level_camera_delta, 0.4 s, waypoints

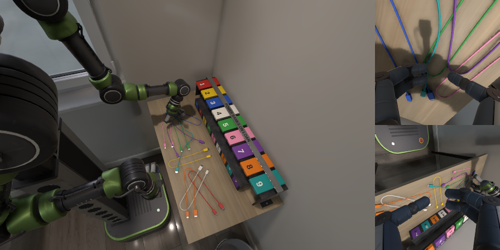R -118 733 255, 6 81 58, -27 -54 79, 25, tips 0 -22 130, 12 21 130, -12 21 130. L -67 883 659, 3 100 2, -72 4 -69, 33, tips 0 26 129, 12 -24 131, -12 -24 130. Base. Camera 910, 1 82 58, 100 -1 0

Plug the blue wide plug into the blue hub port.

R500500500500500500501t500500500i500500500m500500500 L499475499504498491499t500499500i500500500m500500500
